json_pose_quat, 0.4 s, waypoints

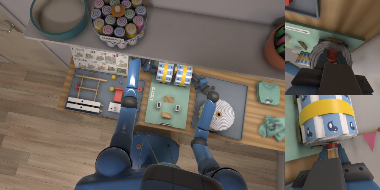R 679 -160 95, 69 51 -51, 59 0 81, 34. L 677 124 94, -4 -59 -81, 100 1 -6, 34. Base. Camera 209 128 1312, 22 4 -98, 18 -98 0
{"right": {"position": [0.679, -0.160, 0.095], "rotation": [0.141, 0.524, 0.692, 0.475], "gripper": 0.034}, "left": {"position": [0.677, 0.124, 0.094], "rotation": [0.201, 0.663, 0.682, -0.237], "gripper": 0.034}, "base": [0.000, 0.000, 0.000]}

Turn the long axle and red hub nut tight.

{"right": {"position": [0.679, -0.159, 0.094], "rotation": [0.052, 0.581, 0.705, 0.404], "gripper": 0.028}, "left": {"position": [0.678, 0.124, 0.093], "rotation": [0.320, 0.697, 0.632, -0.111], "gripper": 0.029}}
